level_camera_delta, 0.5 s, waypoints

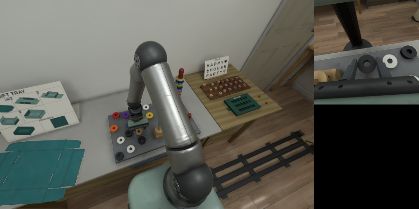R -89 731 316, 18 72 -67, -96 -1 -26, 45. Base. Head -19 52. Camera 818, 0 79 61, 100 0 0

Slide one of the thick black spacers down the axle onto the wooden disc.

R539306525499495499490 B500500500 E499500
